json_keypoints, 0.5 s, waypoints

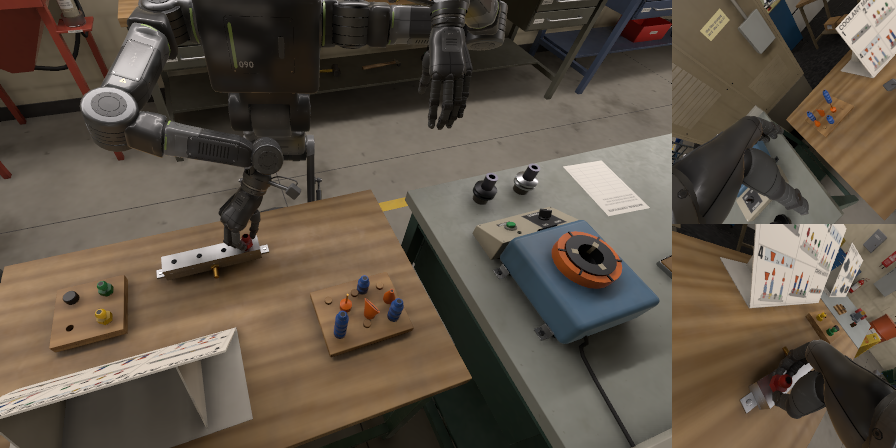R 424 -44 899, 0 0 -100, 71 -70 0, 20, tips 14 29 124, 24 64 125, 6 64 125, -10 40 59, -21 40 53. L 334 351 1223, 0 0 -100, -100 0 0, 96, tips 15 12 123, 21 -106 124, 4 -106 125, -13 -107 122, -28 -104 102. Base. Camera 967 97 1640, -62 9 -78, 7 100 6
{"right": {"points": [424.7, -44.3, 1019.4, 410.3, -30.1, 899.5, 438.6, -58.0, 899.4], "thumb": [13.5, 29.3, 124.1], "index": [24.0, 64.4, 125.0], "middle": [6.1, 63.7, 124.9], "ring": [-9.6, 40.1, 58.5], "little": [-21.2, 40.2, 52.9]}, "left": {"points": [334.4, 351.4, 1342.9, 276.4, 351.5, 1222.9, 392.4, 351.4, 1222.9], "thumb": [15.0, 12.0, 123.1], "index": [21.1, -105.6, 124.2], "middle": [4.0, -106.2, 125.3], "ring": [-12.5, -106.9, 121.5], "little": [-28.1, -104.4, 102.2]}, "base": [0.0, 0.0, 0.000]}

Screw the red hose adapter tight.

{"right": {"points": [427.9, -42.0, 1019.5, 431.7, -30.3, 899.5, 423.1, -53.6, 899.5], "thumb": [17.6, 49.2, 118.1], "index": [22.2, 53.6, 121.5], "middle": [5.9, 54.5, 121.0], "ring": [-10.5, 42.4, 55.9], "little": [-21.3, 41.6, 51.1]}, "left": {"points": [334.8, 351.6, 1342.8, 276.6, 351.8, 1222.9, 392.6, 351.6, 1222.7]}}
